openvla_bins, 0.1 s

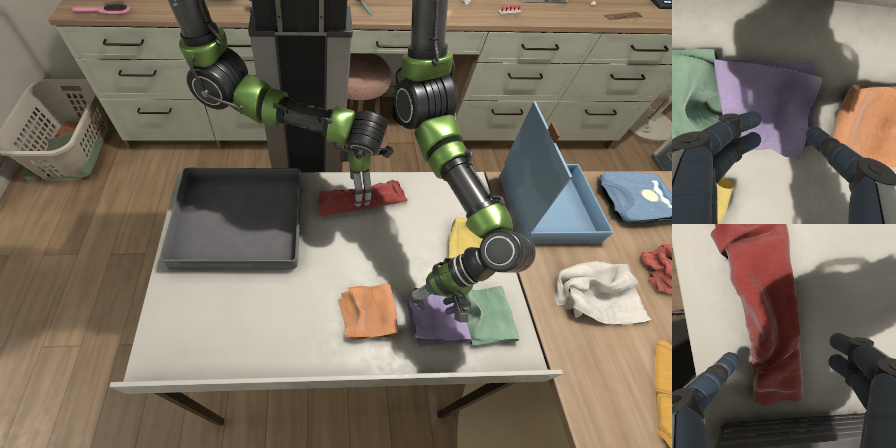R 58 -97 1026, 2 66 75, 19 74 -65, 88, tips 0 -53 145, 12 52 147, -12 52 147. L 219 179 842, -4 58 81, -100 0 -5, 43, tips 0 31 146, 12 -30 147, -12 -30 147. Base. Camera 868, 3 -55 -83

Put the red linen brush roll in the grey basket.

130 128 131 131 129 129 178 128 128 128 128 128 128 128 128 128 128 129 129 129 128 128 88 128 128 128 128 128 128 128 128 128 128 128 128
